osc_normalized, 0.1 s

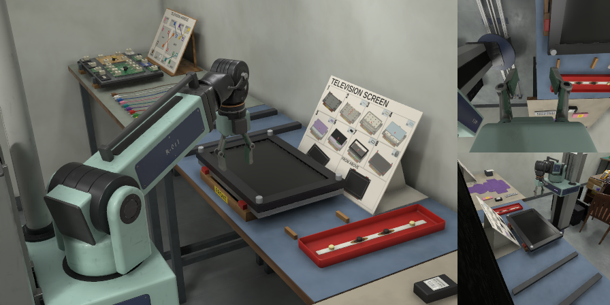R 447 232 1004, 0 0 -100, 100 0 0, 60. Base. Camera -118 -1017 1632, 37 84 -40, 90 -43 -6

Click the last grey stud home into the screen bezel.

done
